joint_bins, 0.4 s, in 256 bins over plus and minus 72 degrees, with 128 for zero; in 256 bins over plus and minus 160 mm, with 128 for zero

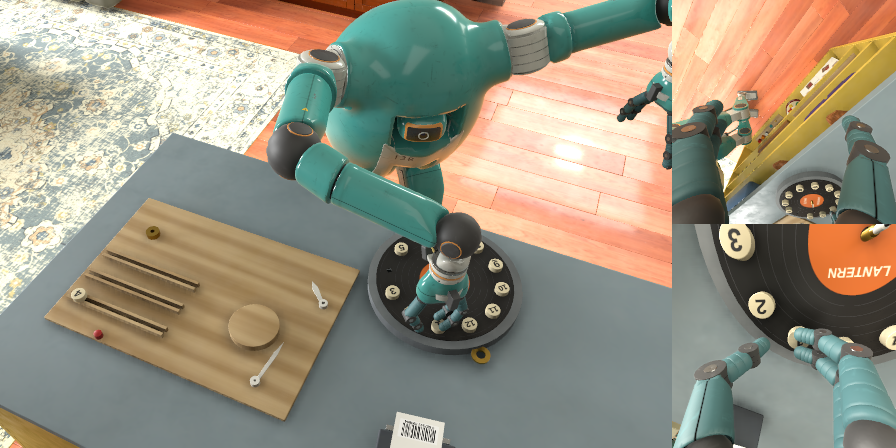R joints 126 53 -93 78 -76 84 136, 600 -148 51, 3 -6 -100, -7 100 -6, 26, tips 0 -24 145, 12 19 144, -12 18 144. L joints 137 112 -84 119 -65 105 38, 368 382 186, 0 0 -100, 100 -2 0, 126, tips 0 75 145, 12 -74 147, -12 -74 146. Torso joints 374. Base. Camera 1119 -457 986, -64 16 -75, 24 97 0

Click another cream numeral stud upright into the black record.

128 128 128 128 128 128 128 69 128 128 128 128 131 130 128 131 130 128 128 128 128 128 128 128 255 128 128 128 128 128 128 128 128 128 128 128 128 128
